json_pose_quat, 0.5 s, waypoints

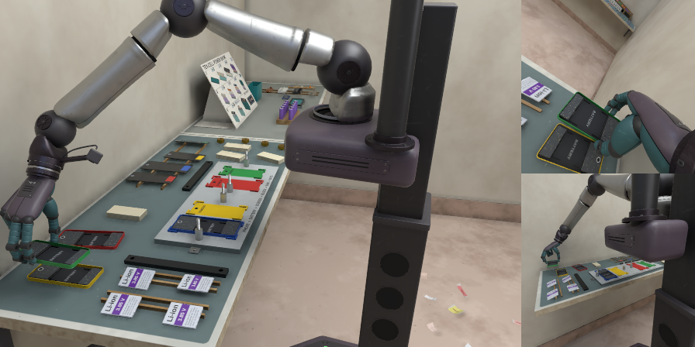R 552 417 96, 0 1 -100, -10 100 1, 58, tips 15 9 124, 23 82 125, 6 82 125, -10 42 56, -22 42 51. Base. Camera -99 981 573, 31 -87 -39, -94 -34 1
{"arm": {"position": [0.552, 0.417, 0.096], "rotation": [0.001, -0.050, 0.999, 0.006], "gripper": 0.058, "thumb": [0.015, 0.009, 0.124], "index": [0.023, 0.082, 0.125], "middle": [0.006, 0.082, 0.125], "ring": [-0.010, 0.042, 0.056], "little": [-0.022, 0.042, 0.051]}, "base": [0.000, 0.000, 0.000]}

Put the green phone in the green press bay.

{"arm": {"position": [0.509, 0.200, 0.114], "rotation": [0.001, -0.054, 0.999, 0.006], "gripper": 0.043, "thumb": [0.016, 0.029, 0.122], "index": [0.023, 0.073, 0.124], "middle": [0.006, 0.073, 0.123], "ring": [-0.011, 0.042, 0.056], "little": [-0.022, 0.041, 0.051]}}
